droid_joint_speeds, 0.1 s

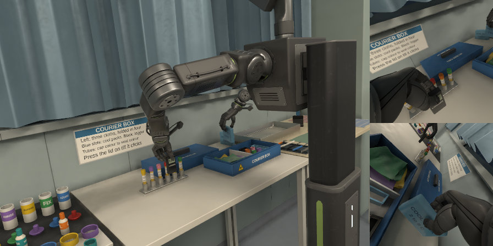R joints 47 57 -63 107 70 -48 -28, 504 -186 140, 20 -9 -98, 38 92 0, 15, tips 14 28 103, 18 56 105, 3 56 104, -11 56 102, -23 55 92. L joints 16 88 -50 120 69 -19 35, 402 295 136, -6 -38 -92, -99 17 -1, 11, tips 13 -27 105, 17 -51 106, 4 -50 105, -11 -48 102, -23 -47 92. Torso joints 808. Base. Camera -464 921 473, 76 -63 -19, -65 -75 -10

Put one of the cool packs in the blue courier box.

[-0.11, 0.16, -0.04, 0.43, 0.07, 0.00, -0.20, 1.00, 0.000, 0.000, 0.000, 0.000, 0.000, 0.000, 0.000, 0.000, 0.000, 0.000, 0.000, 0.000, 0.000, 0.000, 0.000, 0.00, 0.00, 0.00, 0.00, 0.00, 0.00, 0.00, 1.00, 0.000, 0.000, 0.000, 0.000, 0.000, 0.000, 0.000, 0.000, 0.000, 0.000, 0.000, 0.000, 0.000, 0.000, 0.000, 0.000, 0.000, 0.000, 0.00]
